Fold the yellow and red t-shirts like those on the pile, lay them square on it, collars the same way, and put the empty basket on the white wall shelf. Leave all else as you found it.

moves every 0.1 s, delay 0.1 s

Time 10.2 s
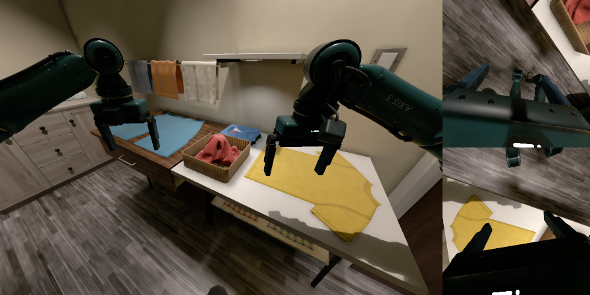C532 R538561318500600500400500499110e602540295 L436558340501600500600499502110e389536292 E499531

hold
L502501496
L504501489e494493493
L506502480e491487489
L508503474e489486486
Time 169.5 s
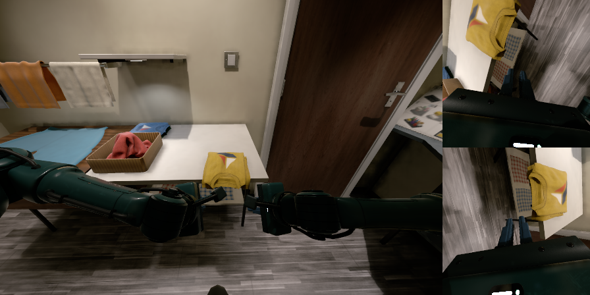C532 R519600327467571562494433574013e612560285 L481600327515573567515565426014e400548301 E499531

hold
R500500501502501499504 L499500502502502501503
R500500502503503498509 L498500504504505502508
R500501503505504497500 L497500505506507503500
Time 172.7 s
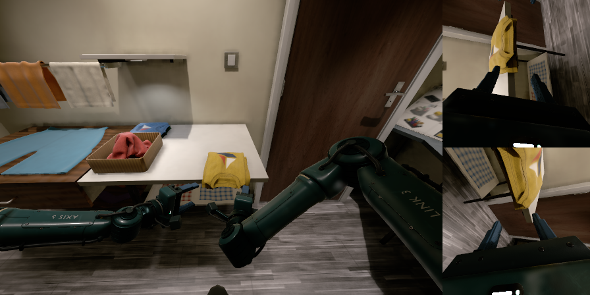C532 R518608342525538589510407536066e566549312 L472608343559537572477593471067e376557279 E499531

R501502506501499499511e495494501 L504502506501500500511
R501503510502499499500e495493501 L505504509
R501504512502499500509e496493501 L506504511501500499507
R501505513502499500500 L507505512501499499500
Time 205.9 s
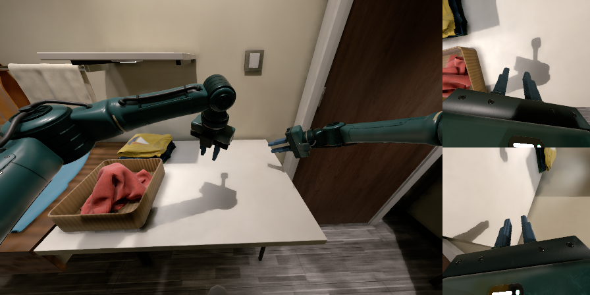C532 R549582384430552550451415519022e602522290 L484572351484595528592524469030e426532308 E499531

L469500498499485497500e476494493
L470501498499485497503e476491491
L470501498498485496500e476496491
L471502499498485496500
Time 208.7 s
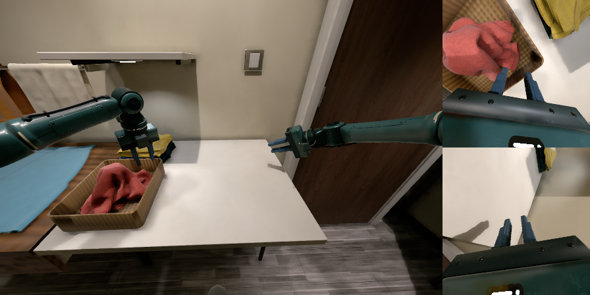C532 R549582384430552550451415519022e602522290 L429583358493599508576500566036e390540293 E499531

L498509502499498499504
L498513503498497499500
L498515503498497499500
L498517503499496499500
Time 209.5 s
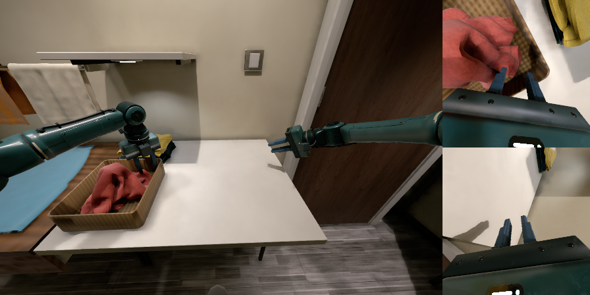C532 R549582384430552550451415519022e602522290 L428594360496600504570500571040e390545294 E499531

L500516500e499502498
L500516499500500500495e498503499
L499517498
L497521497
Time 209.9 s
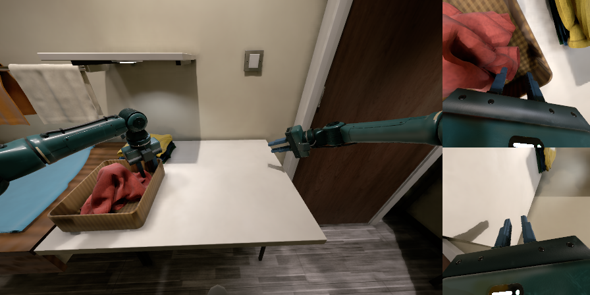C531 R549582384430551550451415519022e602523291 L428598361497600506569498572038e390547295 E499531

L497524497
L497524497
hold
hold
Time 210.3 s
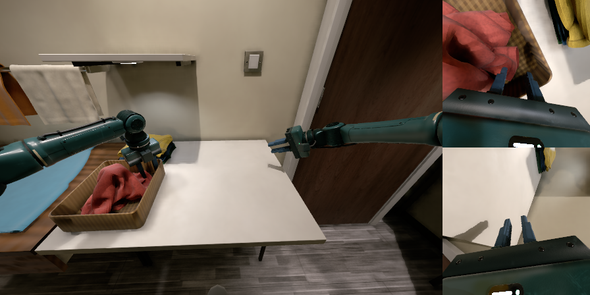C531 R549582384430551550451415519022e602523291 L428599362500600508569494572038e389548294 E499531

hold
hold
L496523497495500505462
hold
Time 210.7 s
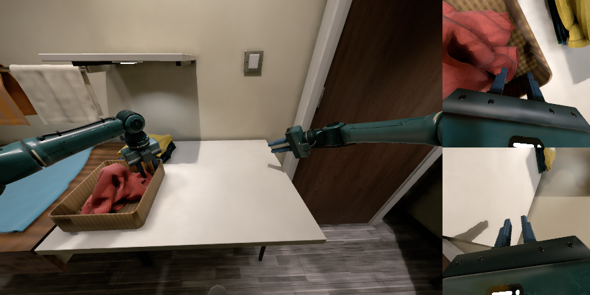C531 R549582384430551550451415519022e602523291 L428599362500600508569494572038e388548294 E499531

L495523495
hold
hold
hold
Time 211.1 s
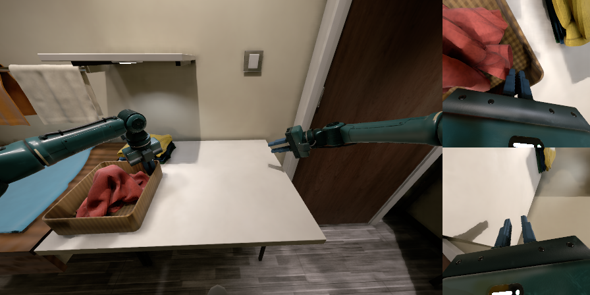C531 R549582384430551550451415519022e602523291 L429598362500600508569494572003e389548294 E499531

L492524493495500504500
hold
hold
hold
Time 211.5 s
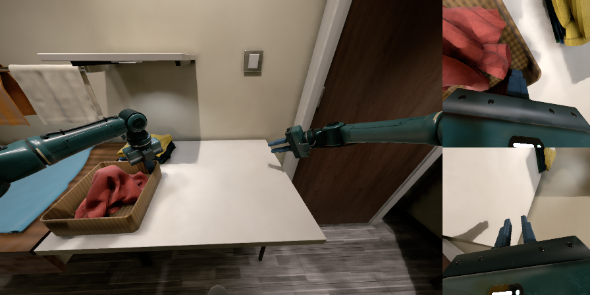C531 R549582384430551550451415519022e601523291 L429598362500600507569495572000e389548295 E499531

hold
hold
hold
hold
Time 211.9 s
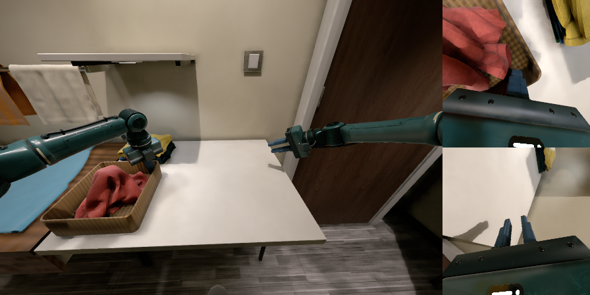C531 R549582384430551550451415519022e601523291 L429598362500600507569495572000e390548295 E499531

hold
hold
L493520494
L494515494
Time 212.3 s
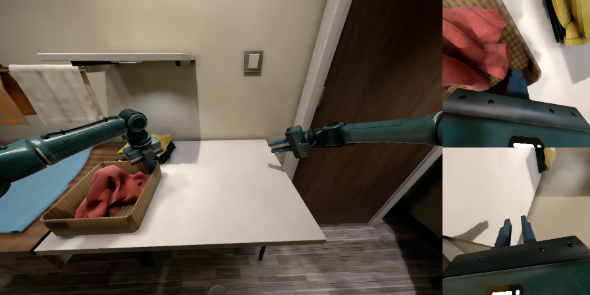C531 R549582384430551550451415519022e601523291 L429598362500600507569495572000e390548295 E499531

L495508495
L498501497
L500494499
L500487499499500502514
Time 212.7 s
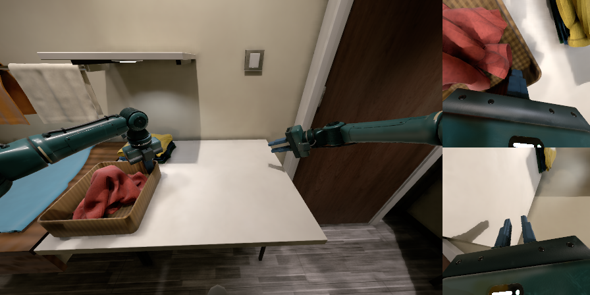C532 R549582384430552550451415519022e602522290 L429598360497600504569499572000e391547294 E499531

L498483500500500501508
L496484500500500500508
L493486499
L491488499500500500505
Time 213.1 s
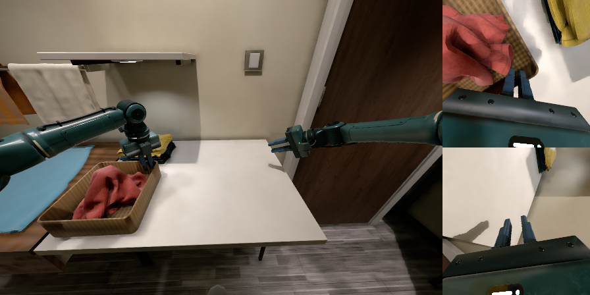C532 R549582384430552550451415519022e602522290 L428591360496600504569500572011e391545295 E499531

L491491499
L493493499
L496497499
hold
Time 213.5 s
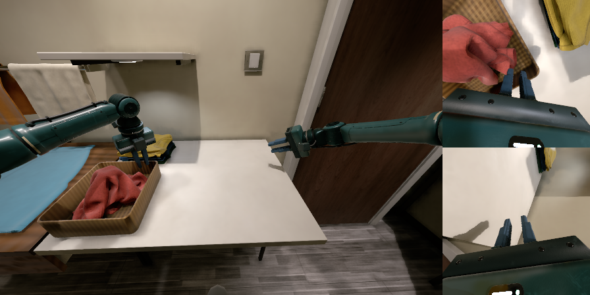C532 R549582384430552550451415519022e602522290 L425587360496600504569500572015e390543293 E499531

hold
hold
hold
hold
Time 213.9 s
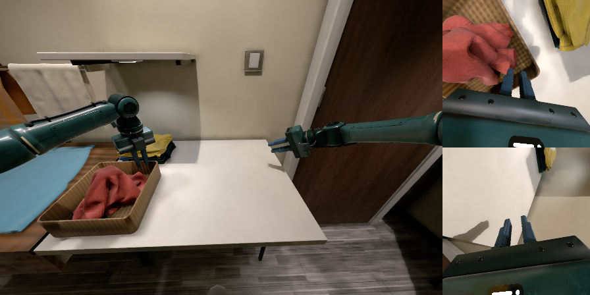C532 R549582384430552550451415519022e602523290 L424587360496600504569500572015e389543293 E499531

L498502500500498500504
L496505500500495500510
L494508499499493500500
L494510499499491499506
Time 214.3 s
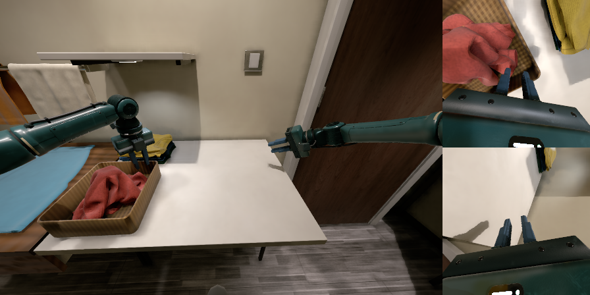C532 R549582384430552550451415519022e602523290 L423589360496600503566500575025e389544293 E499531

L496511499500491499500e498501499
L497512499500492499500
L499512499
L499512500500498500500
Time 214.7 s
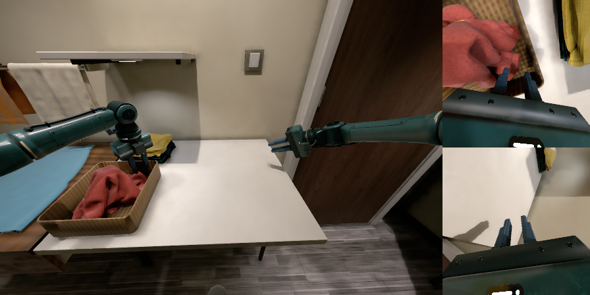C532 R549582384430552550451415519022e602522290 L422593359497600502556500583031e388544292 E499531

L499512500
L499512500
L500511500
L500507500
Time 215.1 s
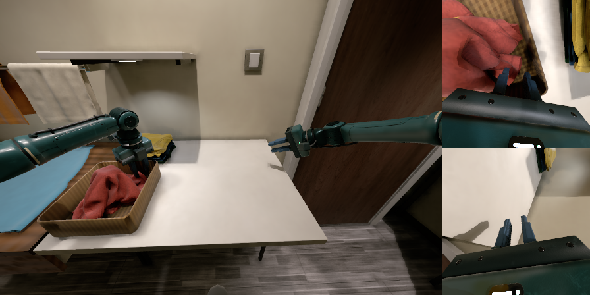C532 R549582384430552550451415519022e602522290 L421598359497600502556500583031e388547292 E499531

L500504500
hold
hold
hold
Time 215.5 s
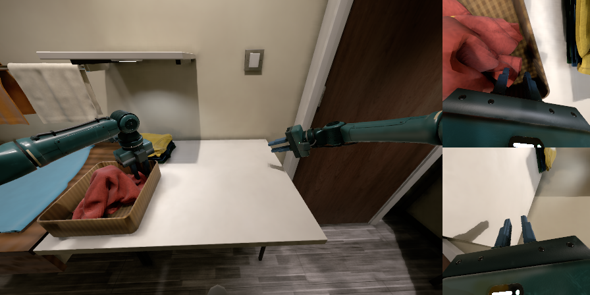C532 R549582384430552550451415519022e602522290 L421600359497600502556500583031e388547292 E499531

L500501500
L500503500
L500505500
L500506500
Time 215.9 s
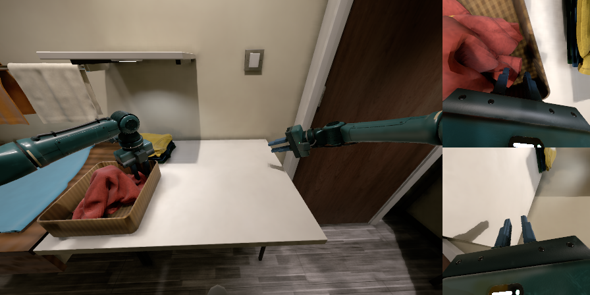C532 R549582384430552550451415519022e602522290 L421600359497600502556500583031e388548292 E499531

L500506500
L500505500
L500504500
L500503500
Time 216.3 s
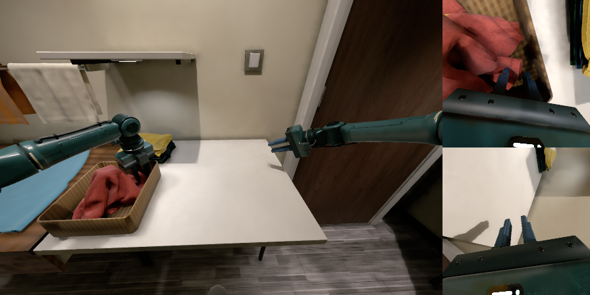C532 R549582384430552550451415519022e602522290 L421603359497600502556500583031e388549292 E499531

hold
hold
hold
L500500500500500500470
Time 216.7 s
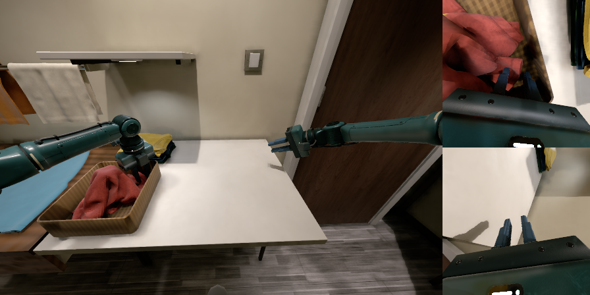C532 R549582384430552550451415519022e602522290 L421603359497600502556500583031e388549292 E499531

hold
hold
hold
hold
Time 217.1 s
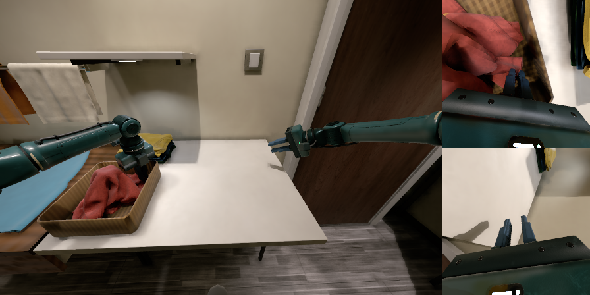C532 R549582384430552550451415519022e602522290 L421603359497600502556500583003e388549292 E499531

hold
hold
hold
hold
